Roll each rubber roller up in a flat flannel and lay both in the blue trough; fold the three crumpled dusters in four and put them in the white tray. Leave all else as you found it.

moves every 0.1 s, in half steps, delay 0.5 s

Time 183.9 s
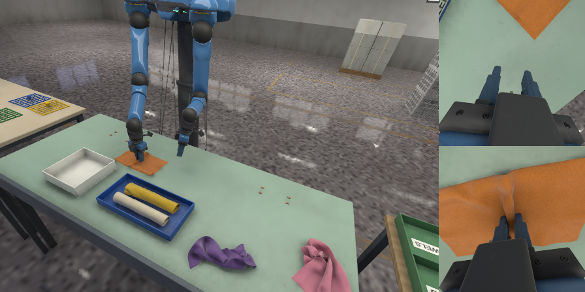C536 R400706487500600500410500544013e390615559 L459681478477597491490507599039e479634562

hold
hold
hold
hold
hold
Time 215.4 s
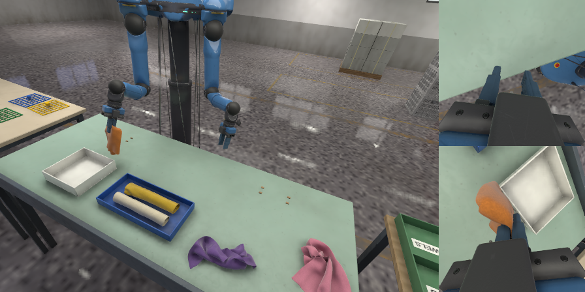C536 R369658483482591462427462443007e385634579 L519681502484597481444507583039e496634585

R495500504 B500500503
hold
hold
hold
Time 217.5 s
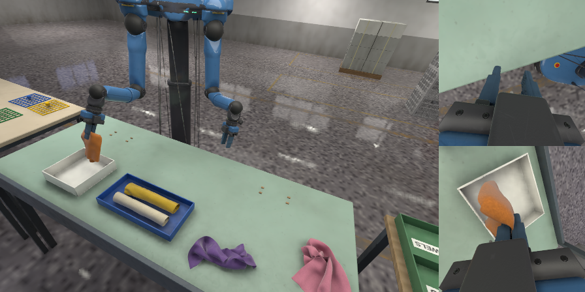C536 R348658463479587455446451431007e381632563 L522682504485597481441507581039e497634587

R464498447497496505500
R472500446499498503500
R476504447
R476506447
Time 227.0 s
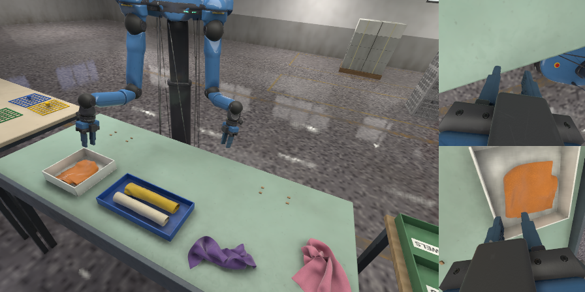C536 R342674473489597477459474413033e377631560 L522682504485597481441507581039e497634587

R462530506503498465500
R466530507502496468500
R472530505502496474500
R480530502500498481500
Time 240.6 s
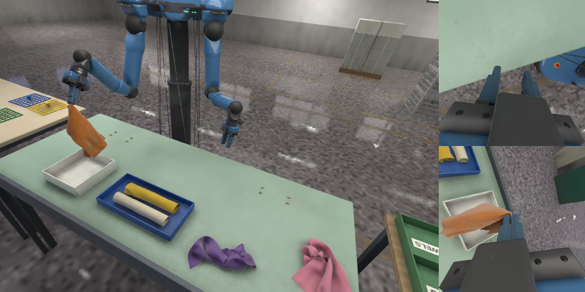C536 R344611466499566425458431440003e372630559 L522682504485597481441507581039e497634587

R500498500
hold
hold
hold
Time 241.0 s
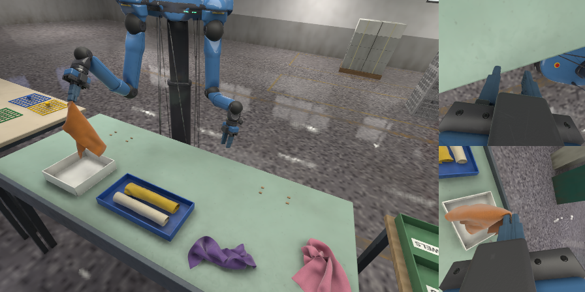C536 R345609467499565424459431441003e372630558 L522682504485597481441507581039e497634587

hold
hold
hold
hold
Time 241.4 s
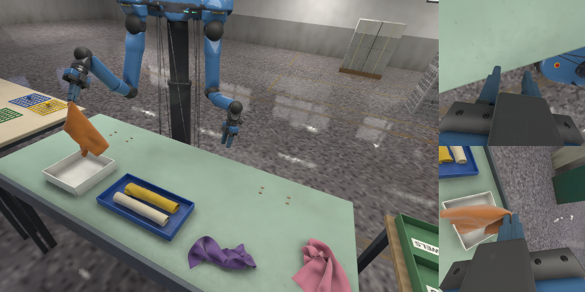C536 R345609466499565424459431441003e372630558 L522682504485597481441507581039e497634587

hold
hold
R502500499
R506500498 B500500499
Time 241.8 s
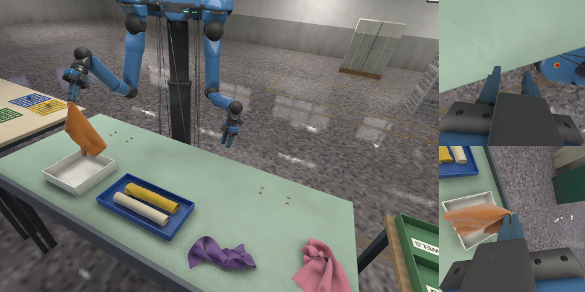C536 R345609466499565424459431441003e372630558 L522682504485597481441507581039e497634587

R509500495 B500499497
R513498494500498500500 B500498495
R516500493500496500500 B500498493
R518500490499496498500 B500498492
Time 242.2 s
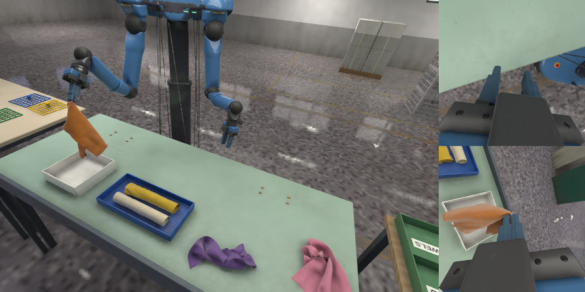C536 R345609466499565424459431441003e372630558 L522682504485597481441507581039e497634587

R523500488499496498500 B499498490
R529498486500496500500 B499497489
R533498485500496500500 B500496487
R536498482500494500500 B500496486
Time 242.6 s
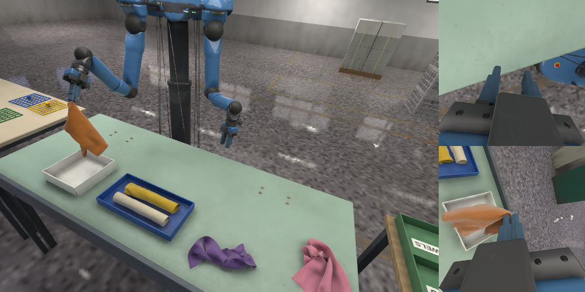C536 R345609466498565424459431441003e372630558 L521682503484597481442506581039e496634586

R537500479500492500500 B499496485
R541500478500492500500 B499496484
R546500479498492501500 B500495482
R549498478498492501500 B500495481
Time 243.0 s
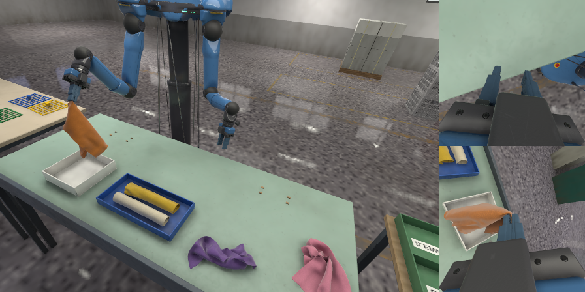C536 R345609466499565424458431441003e371629559 L516682501484597482445507583039e495634585

R551498475500492500500 B499495480
R552500473500492500500 B499494479
R555500474499492498500 B500494478
R555500474499492498500 B500494478
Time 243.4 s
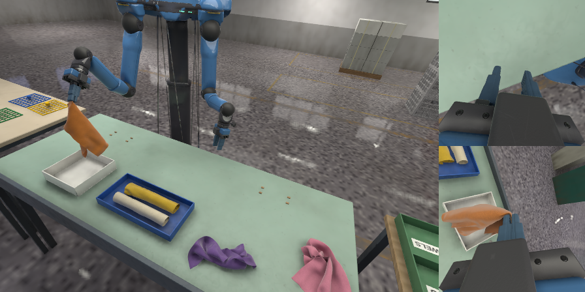C536 R345609466499566425459431441003e368629560 L510682498483597482448506585039e491634582

R556500473500490500500 B499494477
R560498472500490500500 B499494477
R560498472500490500500 B499494477
R562498471500490500500 B499493476
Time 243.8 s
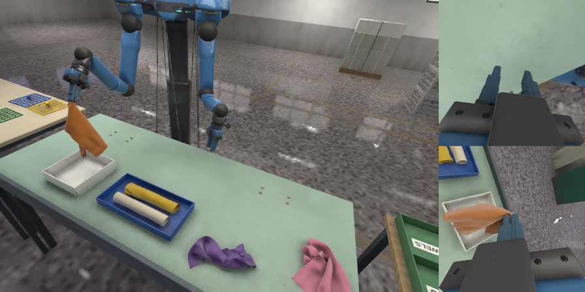C536 R345609466499565424459431441003e366629562 L500682493482597484454506588039e487634579

R562498471500490500500 B499493476
R558500471500490500500 B499494476
R558500471500490500500 B499494476
R562500471499490498500 B500494476
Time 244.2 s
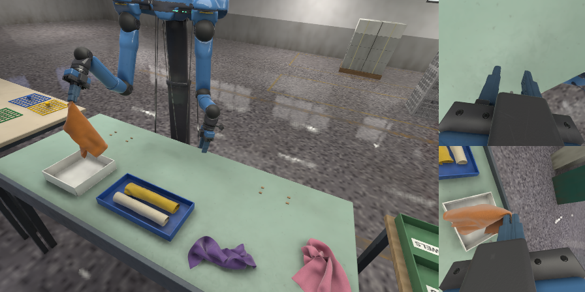C536 R345609466499565424458431441003e363628564 L488682489481597485461507592039e482634576

R560498472497490499500 B500494477
R556498473498490501500 B499494478
R555498474500492500500 B499494478
R555498476500492500500 B499494478
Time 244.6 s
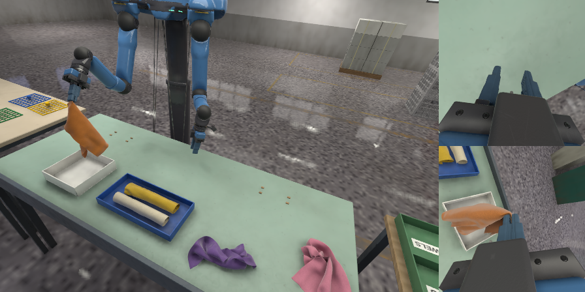C536 R345609466499565424459431441003e361627566 L478681486480597486467507594039e477634573

R553500476500492500500 B499494479
R549498476500492500500 B500495481
R547498476500492500500 B500495482
R545500477500492500500 B499495483
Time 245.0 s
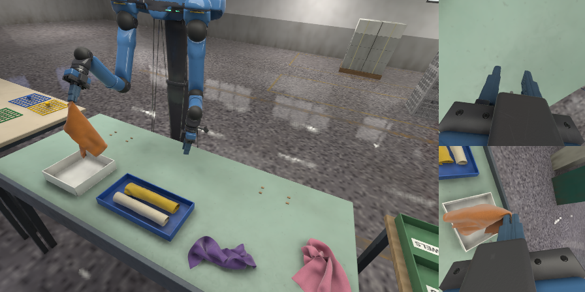C536 R345609466499565424459431441003e359626568 L466682483479597488474506596039e472634570

R542500480500494500500 B499496484
R537498484499494498500 B500496485
R533498485500494500500 B500496486
R531500486500494500500 B500497487
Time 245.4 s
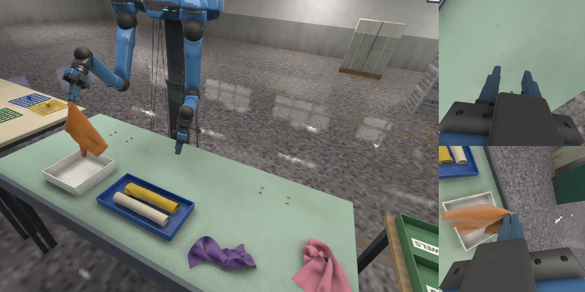C536 R345609466499565424459431441003e357624569 L454681482478597489481507598039e467634568

R527500487 B500497489
R523498488500496500500 B500497491
R520498491 B499498493
R515498493500498500500 B499499494
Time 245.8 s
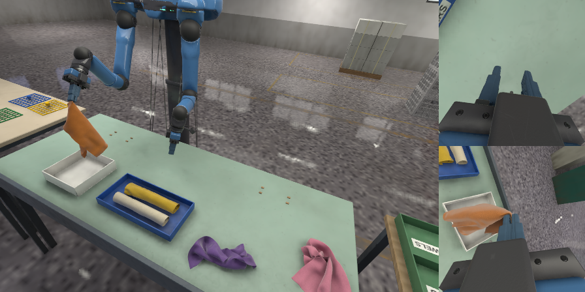C536 R345609466499565424458431441003e356623570 L446682481478597490486507599039e463634567

R511498496 B500499496
R508500498498498501500 B500499497
hold
R500500500
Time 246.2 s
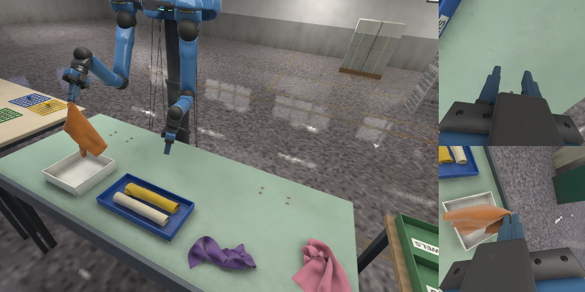C536 R345609466499566424458431441003e355622571 L441682481477597491489506599039e460634566

hold
hold
hold
hold
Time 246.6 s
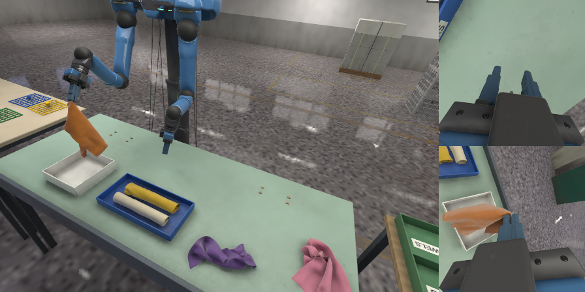C536 R345609467499565424459431441003e355622572 L439682481477597491490507599039e459634566

hold
hold
hold
hold
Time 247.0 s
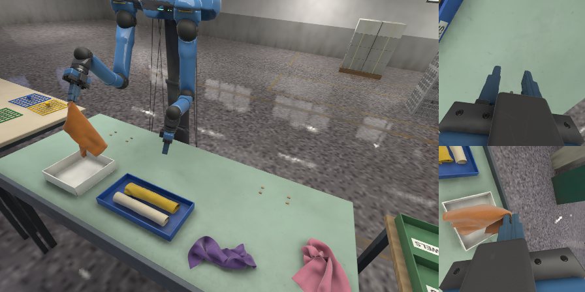C536 R345609467499565424459430441003e355622572 L439682481477597491490507599039e459634566

hold
hold
hold
R504500505501510491500 L494494500502504506500
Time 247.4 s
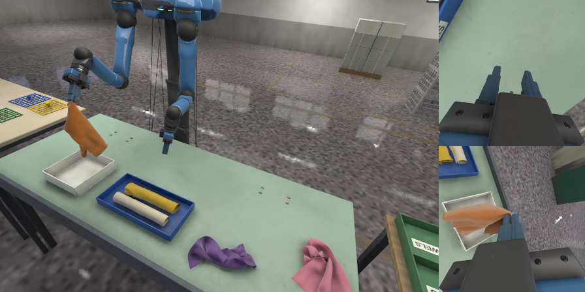C536 R345609466499565424459430441003e355622572 L439682481477597491490506599039e459634566

R508502510503522482500 L487486500505506509500
R508502512501526479500 L487484500506506511500
R508500510501526479500 L487486500506508513500
R508500510501526479500 L487486500506508513500
R508500510500526479500 L487484500506506511500
R506500511500526481500 L485484501506506511500
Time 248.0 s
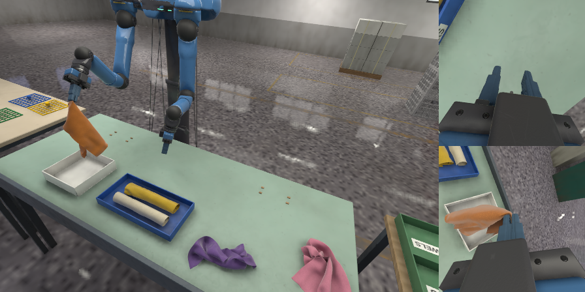C536 R345609467498566425452433443003e355622572 L438681481474596493492505600039e459634565

R506500513500526481500 L485486501506508511500
R508502512500526479500 L487486500506508513500
R508502510500526479500 L487484500504506513500
R508500510498526482500 L488484502504506511500
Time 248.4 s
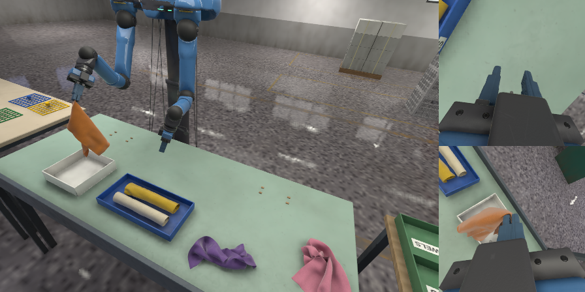C536 R347609469494567426434442453003e357622573 L435678481467594498496501600039e459634561

R508500510498526482500 L487486500504506511500
R508500512498528480500 L487484500506506513500
R508500510498528480500 L485484501506506513500
R508502510498526482500 L485484501504506513500
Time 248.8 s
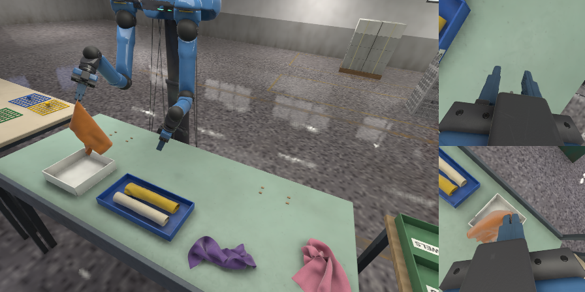C536 R348610472489568428416455471003e358623574 L432674481457590505503496600039e459633558

R506500511496526482500 L487484500504506513500
R506500513496526480500 L487484500504506511500
R508500512496526480500 L487484500504506511500
R508500510496528482500 L487484500504506513500
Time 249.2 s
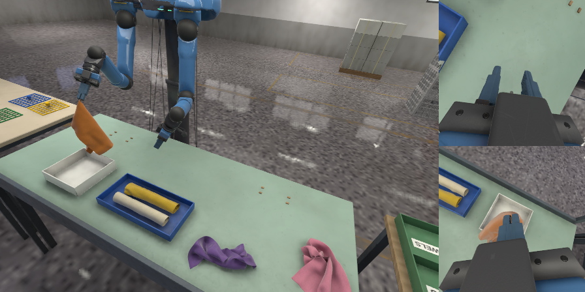C536 R350610474484569429406468490003e360623575 L429671481450586510508493599039e459633555

R508500510496528482500 L487484500502506514500
R508500510494526483500 L487484500502506514500
R506502513494526481500 L487484500504506513500
R508502512494528481500 L487484500504506513500
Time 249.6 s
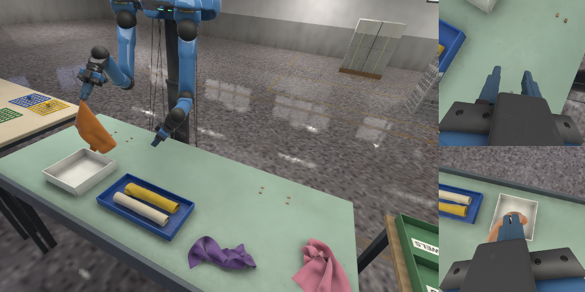C536 R352610477480570431402483510003e362624576 L426667481443580515513491599039e459632552

R508500510494528483500 L487484500504506511500
R508500510493526484500 L487484500502506512500
R508500510493526484500 L487484500502506514500
R508500512493528484500 L487484500504504513500
